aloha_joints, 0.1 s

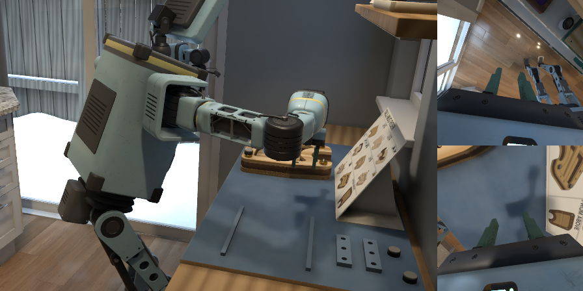R joints 104 71 -77 114 -90 98 -5, 425 -381 123, -2 -2 -100, 73 -69 0, 53. L joints 123 68 -94 121 97 -94 -149, 407 324 155, 0 0 -100, -37 -93 0, 35. Torso joints 451. Base. Camera -507 -1392 638, 49 81 -33, 86 -50 5
[2.149, 1.188, -1.632, 2.109, 1.701, -1.647, -2.600, 0.32, 1.818, 1.248, -1.350, 1.984, -1.568, 1.712, -0.080, 0.48, 0.451, 0.000, 0.000, 0.000]

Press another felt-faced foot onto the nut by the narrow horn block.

[2.149, 1.187, -1.632, 2.109, 1.701, -1.648, -2.599, 0.32, 1.798, 1.375, -1.339, 1.959, -1.596, 1.739, -0.436, 0.48, 0.451, 0.000, 0.000, 0.000]
